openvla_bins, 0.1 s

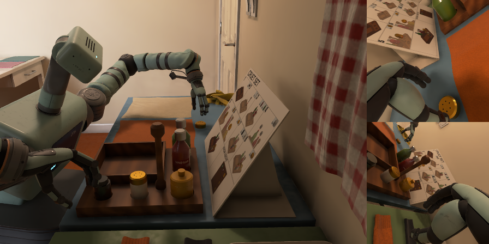R -180 121 545, 42 81 41, 62 -58 52, 40, tips 13 13 104, 18 66 105, 4 65 105. L 59 -47 1222, 2 93 37, -44 -32 84, 58, tips 13 -4 105, 17 -74 106, 4 -74 105. Base. Camera 482, -2 -93 -37

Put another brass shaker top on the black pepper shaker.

128 128 128 128 128 128 126 128 128 128 128 128 128 128 128 128 129 131 131 128 128 128 184 128 128 128 128 128 128 128 128 128 128 128 128
